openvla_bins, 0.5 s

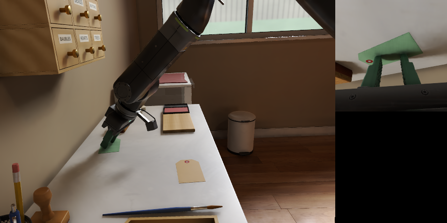R -181 91 712, -51 74 45, -33 31 -89, 30. Camera 316, -5 -95 -31

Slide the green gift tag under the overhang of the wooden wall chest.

106 130 126 131 126 133 70
